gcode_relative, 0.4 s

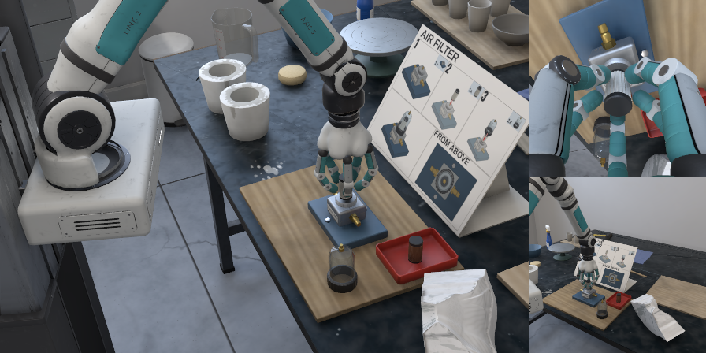R 515 162 917, 0 0 -100, 58 -81 0, 34, tips 0 -25 146, 24 -8 146, 15 20 146, -15 20 146, -24 -8 146. Camera 385 -1021 1825, -2 80 -59, 100 -3 -8

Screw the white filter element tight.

G91 G1 X-0.1 Y-0.2 Z0.1 A-0.1 B0.0 C45.8 S34.1
